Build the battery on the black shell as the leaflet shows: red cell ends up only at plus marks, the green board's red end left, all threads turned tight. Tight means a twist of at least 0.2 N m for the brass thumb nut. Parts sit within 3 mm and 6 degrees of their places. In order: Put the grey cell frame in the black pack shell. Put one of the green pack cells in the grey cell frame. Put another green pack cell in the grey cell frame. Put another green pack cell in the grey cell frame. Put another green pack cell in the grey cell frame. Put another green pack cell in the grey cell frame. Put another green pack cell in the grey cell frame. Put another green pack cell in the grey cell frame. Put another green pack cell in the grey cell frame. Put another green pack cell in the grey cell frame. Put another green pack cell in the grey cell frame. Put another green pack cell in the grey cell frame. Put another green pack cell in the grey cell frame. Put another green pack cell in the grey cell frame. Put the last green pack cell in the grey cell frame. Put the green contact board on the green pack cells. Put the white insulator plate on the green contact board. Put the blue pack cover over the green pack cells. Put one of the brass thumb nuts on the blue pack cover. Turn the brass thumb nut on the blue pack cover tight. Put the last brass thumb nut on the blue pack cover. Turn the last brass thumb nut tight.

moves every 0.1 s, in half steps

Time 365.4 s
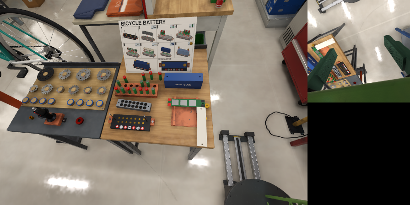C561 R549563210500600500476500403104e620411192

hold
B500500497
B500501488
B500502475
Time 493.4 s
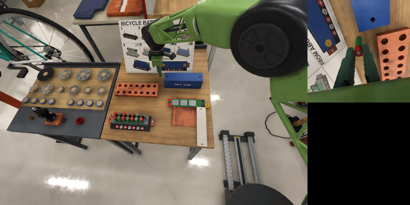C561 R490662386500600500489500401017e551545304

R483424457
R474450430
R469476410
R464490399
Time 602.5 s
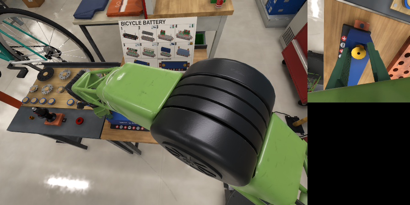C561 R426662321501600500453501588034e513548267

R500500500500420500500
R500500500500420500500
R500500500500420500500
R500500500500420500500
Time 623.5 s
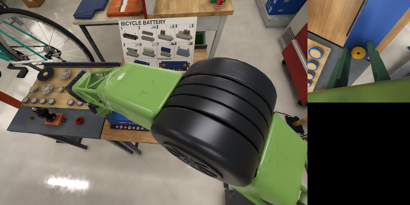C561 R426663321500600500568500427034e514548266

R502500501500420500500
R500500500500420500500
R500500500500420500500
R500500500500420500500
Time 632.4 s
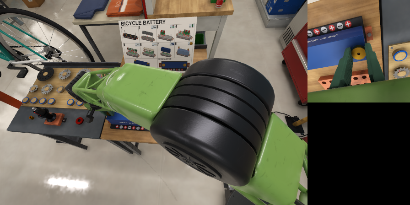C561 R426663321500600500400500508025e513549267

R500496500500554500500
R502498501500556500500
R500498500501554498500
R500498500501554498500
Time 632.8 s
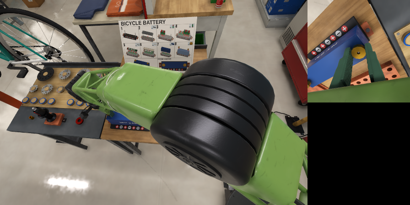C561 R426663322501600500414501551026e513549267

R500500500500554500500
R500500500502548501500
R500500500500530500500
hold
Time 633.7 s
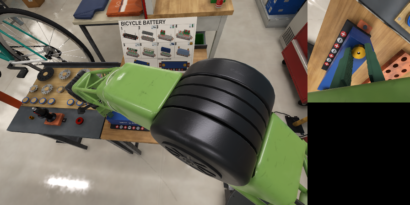C561 R426663321501600500436501577025e513549267

R500500500500552500500
R500500500500554500500
R500500500500554500500
R500500500500554500500
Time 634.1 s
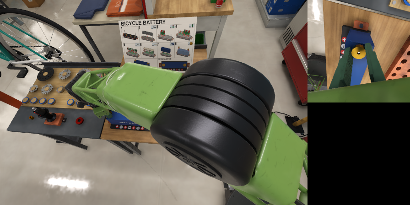C561 R426663321500600499470501595026e513549267

R500500500500554500500
R500500500501548498500
R500500500501530498500
hold
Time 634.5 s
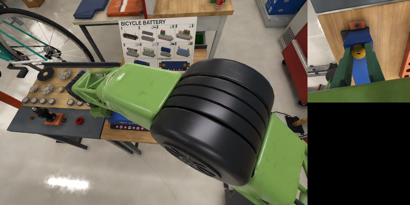C561 R426663321501600500501500600025e513549267

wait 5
R500502500
hold
hold
R500502500500502500510
R500502500500502500509
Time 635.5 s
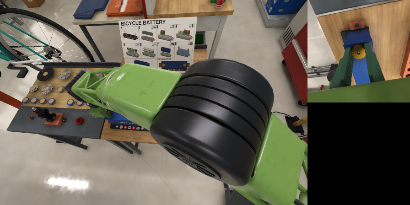C561 R426663321501600500503500600025e513549267

hold
hold
R500502500500482500500
R500502500499450502500
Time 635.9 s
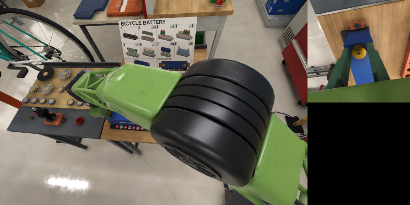C561 R426663321501600500498500600034e513549267

R500502500499428502500
R498502499500420500500
R498502499500418500500
R498502499500418500500
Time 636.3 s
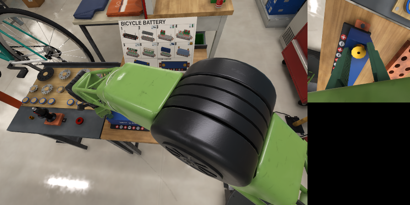C561 R426663322500600500445500583034e514548267

R498502499500420500500
R498502499498420499500
R502502501498420499500
R502502501500420500500
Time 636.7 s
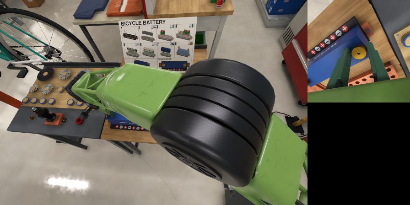C561 R426663322501600500407501537033e513548267

R498502499500418500500
R498502499500418500500
R500502500500420500500
R501502503500420500500
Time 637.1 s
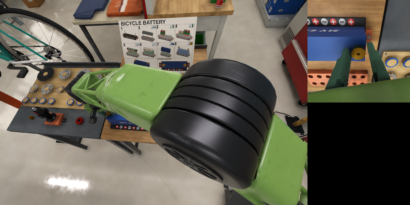C561 R425663321500600501403500478035e513548266

R503502499498420499500
R506502499498418499500
R502502501500418500500
R500502500500420500500
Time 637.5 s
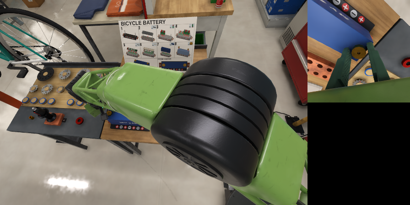C561 R426663322500600500427500431034e514548267

R500502500500420500500
R500502500500418500500
R499502502500418500500
R497502501500420500500
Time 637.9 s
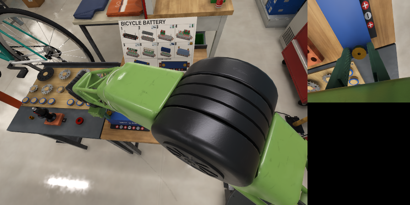C561 R426663322500600500487500401034e514548267

R498502499500420500500
R500502500500420500500
R500502500500418500500
R502502501500418500500
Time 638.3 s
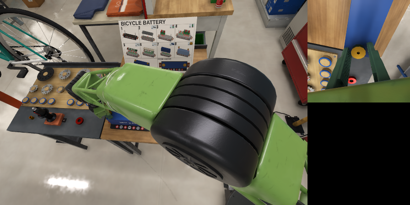C561 R426663321500600500538500408034e514548266

R500502500500420500500
R500502500500420500500
R500502500500420500500
R498502499498420499500
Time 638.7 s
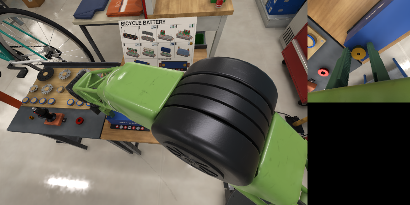C561 R426663322500600500588500452033e514548267

R500502500498418499500
R500502500499418502500
R498502499499420502500
R499502502500420500500
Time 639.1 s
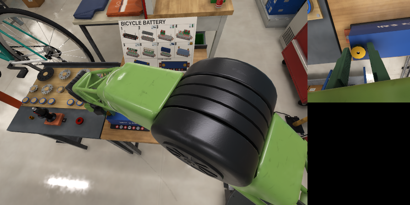C561 R426663321500600499599500510034e514548267

R499502502500420500500
R500502500500420500500
R501502498500426500481
R501502498500454500500
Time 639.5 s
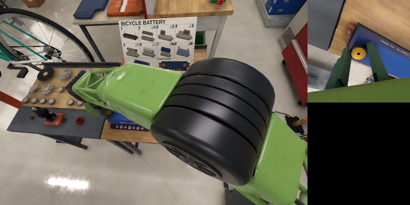C561 R426663322500600500577500563033e514548267

hold
R500500500
hold
hold
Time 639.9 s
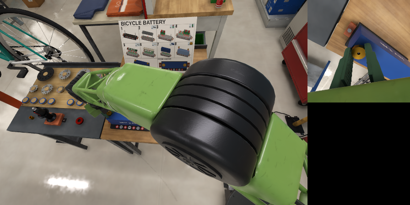C561 R426663321500600500573500569025e513549267

R500498500500536500500
R500498500500570500500
R500500500500584500500
R500500500500584500500
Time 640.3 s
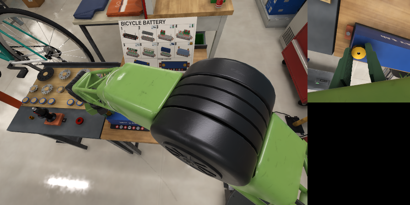C561 R426663321500600500594500535026e514548267

R500500500500584500500
R500500500500584500500
R500500500500584500500
R500500500500586500500
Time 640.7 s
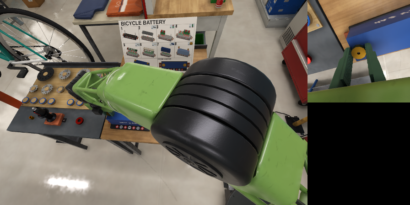C561 R426663321500600499598500482026e514548267

R500500500501586498500
R500500500501584498500
R500500500500582500500
R502500501500584500500
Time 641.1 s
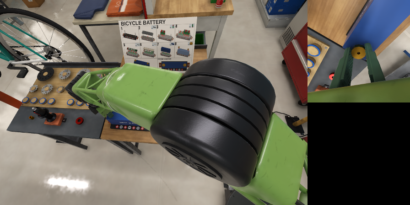C561 R426663321500600500569500428025e514548267

R502500501500586500500
R500500500500584500500
R500500500500584500500
R500500500500584500500
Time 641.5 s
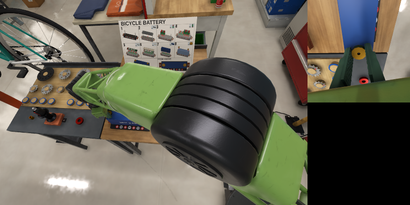C561 R426663321500600500513500401025e514548267

R500500500500584500500
R500500500500586500500
R500500500500584500500
R500500500500584500500
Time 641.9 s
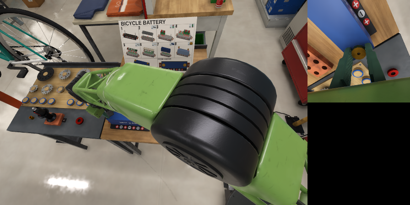C561 R426663321500600500446500416026e514548267

R500500500500584500500
R500500500501584498500
R500500500501586498500
R500500500500584500500
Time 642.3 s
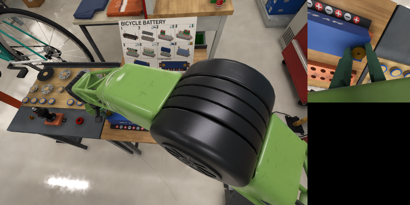C561 R426663321501600500407501463026e513548266

R500500500500584500500
R500500500500584500500
R500500500502582501500
R500500500500584500500
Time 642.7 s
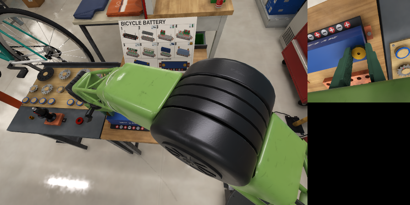C561 R426663321500600500401500516026e514548267

R500500500500582500500
R502500501501578498500
R500500500501572498500
R500500500500570500500
